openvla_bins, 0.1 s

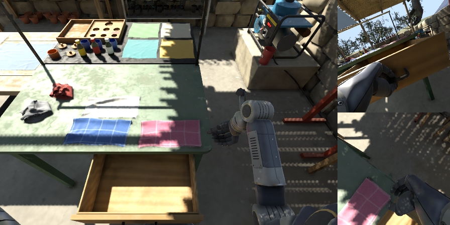R 185 88 702, -74 31 59, 67 35 65, 23, tips 15 28 124, 21 66 125, 4 66 125, -12 66 122, -27 68 109. L -104 474 652, 31 17 94, 0 98 -17, 0, tips 16 -47 122, 22 -57 124, 4 -47 124, -12 -48 120, -27 -56 108. Base. Head 0 52. Camera 1494, 0 -62 -79

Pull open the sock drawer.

128 128 128 128 128 128 60 128 128 128 128 128 128 128 128 128 128 128 128 128 128 128 128 128 128 128 128 128 0 128 128 128 128 128 128 128 128 128 128 128 128 128 128 128 128 128 128 128 128
